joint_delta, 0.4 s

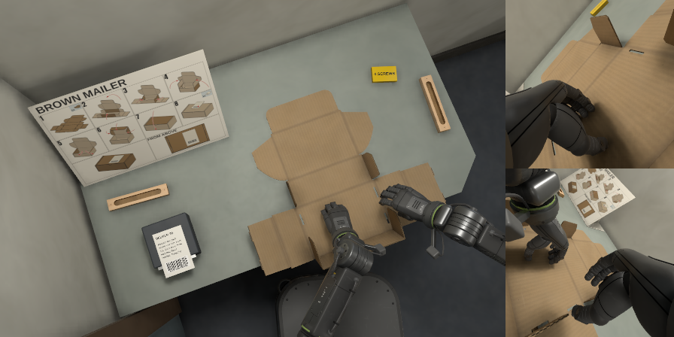R joints 14 39 -49 119 32 -51 6, 396 -57 868, 8 11 -99, 63 76 14, 39, tips 13 13 104, 18 65 105, 3 65 105, -11 66 103, -23 67 92. L joints -10 7 -33 105 -23 -64 42, 381 63 765, 0 -1 -100, -100 -7 0, 40, tips 13 -13 105, 18 -65 105, 3 -65 105, -10 -66 102, -23 -67 92. Torso joints 800. Base. Camera 295 308 2092, 18 -2 -98, -8 -100 1

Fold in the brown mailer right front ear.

R693460420297826482187499t500500500i500500500m500499499r500500500l500500500 L504498501481508501499505t500500500i500495501m500495502r500499500l500500500 T499 B500500500
